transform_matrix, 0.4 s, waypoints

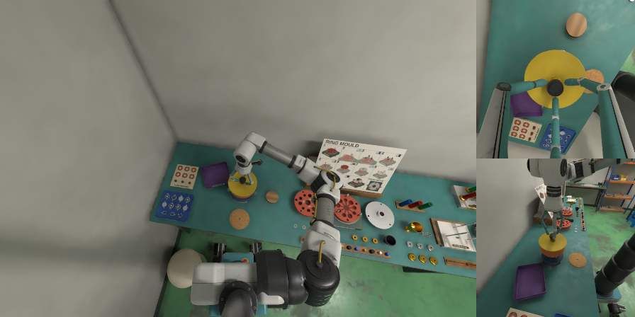R 478 -32 199, 0 0 -100, -95 32 0, 44, tips 0 -28 199, 24 14 199, -25 14 199. Base. Camera 43 -7 1225, 48 0 -88, -1 -100 0
matrix: -0.323 -0.946 0.001 0.478 -0.946 0.323 0.004 -0.032 -0.004 0.000 -1.000 0.199; gripper: 0.044; thumb: 0.000 -0.028 0.199; index: 0.024 0.014 0.199; middle: -0.025 0.014 0.199
base: 0.000 0.000 0.000

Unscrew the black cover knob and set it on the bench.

matrix: -0.937 -0.348 0.004 0.478 -0.348 0.937 0.000 -0.032 -0.003 -0.001 -1.000 0.199; gripper: 0.034; thumb: 0.000 -0.024 0.199; index: 0.020 0.012 0.199; middle: -0.019 0.011 0.199
